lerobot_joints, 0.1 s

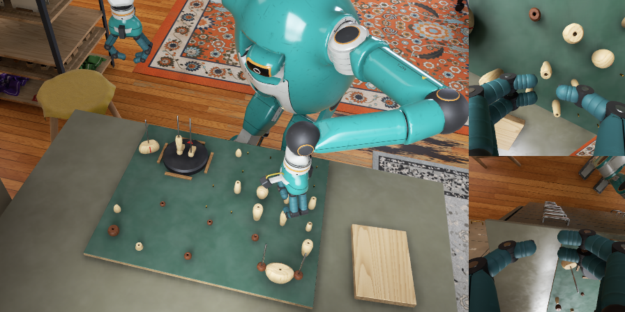R joints 116 91 -76 122 108 -90 -72, 422 -269 192, 0 0 -100, -64 76 0, 24, tips 0 -21 130, 12 20 130, -12 20 131. L joints 95 96 -71 117 -83 80 -76, 442 346 101, 0 0 -100, -49 -87 0, 21, tips 0 19 129, 12 -19 131, -12 -18 131. Torso joints 390. Base. Camera 1025 646 990, -51 -42 -75, -68 73 5
{"right_j1.pos": 116.3, "right_j2.pos": 91.0, "right_j3.pos": -75.8, "right_j4.pos": 122.2, "right_j5.pos": 107.6, "right_j6.pos": -90.1, "right_j7.pos": -72.3, "right_grip.pos": 19, "right_thumb_x.pos": 0.0, "right_thumb_y.pos": -21.0, "right_thumb_z.pos": 129.7, "right_index_x.pos": 11.5, "right_index_y.pos": 19.9, "right_index_z.pos": 130.4, "right_middle_x.pos": -11.5, "right_middle_y.pos": 19.9, "right_middle_z.pos": 131.2, "left_j1.pos": 94.7, "left_j2.pos": 96.2, "left_j3.pos": -71.2, "left_j4.pos": 117.2, "left_j5.pos": -82.7, "left_j6.pos": 79.9, "left_j7.pos": -75.6, "left_grip.pos": 16, "left_thumb_x.pos": 0.0, "left_thumb_y.pos": 19.4, "left_thumb_z.pos": 129.0, "left_index_x.pos": 11.5, "left_index_y.pos": -18.5, "left_index_z.pos": 130.9, "left_middle_x.pos": -11.5, "left_middle_y.pos": -18.4, "left_middle_z.pos": 130.9, "t1.pos": 389.7, "forward.pos": 0.0, "left.pos": 0.0, "turn_left.pos": 0.0}

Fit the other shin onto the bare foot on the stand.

{"right_j1.pos": 116.3, "right_j2.pos": 91.0, "right_j3.pos": -75.8, "right_j4.pos": 122.2, "right_j5.pos": 107.6, "right_j6.pos": -90.1, "right_j7.pos": -72.3, "right_grip.pos": 19, "right_thumb_x.pos": 0.0, "right_thumb_y.pos": -21.6, "right_thumb_z.pos": 129.7, "right_index_x.pos": 11.5, "right_index_y.pos": 20.0, "right_index_z.pos": 130.3, "right_middle_x.pos": -11.5, "right_middle_y.pos": 20.0, "right_middle_z.pos": 131.1, "left_j1.pos": 94.1, "left_j2.pos": 95.8, "left_j3.pos": -71.4, "left_j4.pos": 117.3, "left_j5.pos": -83.3, "left_j6.pos": 79.3, "left_j7.pos": -75.3, "left_grip.pos": 17, "left_thumb_x.pos": 0.0, "left_thumb_y.pos": 19.6, "left_thumb_z.pos": 129.0, "left_index_x.pos": 11.5, "left_index_y.pos": -18.6, "left_index_z.pos": 130.8, "left_middle_x.pos": -11.5, "left_middle_y.pos": -18.5, "left_middle_z.pos": 130.8, "t1.pos": 389.7, "forward.pos": 0.0, "left.pos": 0.0, "turn_left.pos": 0.0}
